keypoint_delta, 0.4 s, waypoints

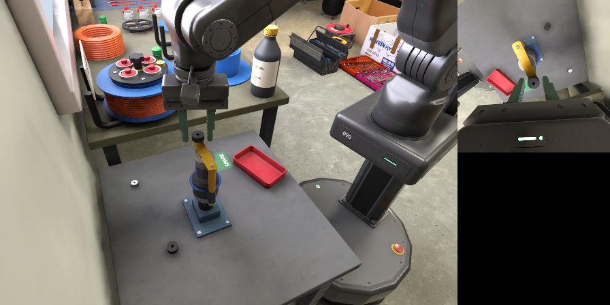R -46 355 427, 0 100 0, -99 0 -10, 37. Base. Camera 1265, 3 69 73, 100 -4 0

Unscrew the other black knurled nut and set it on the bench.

R500500500483501453517501547 B500500500
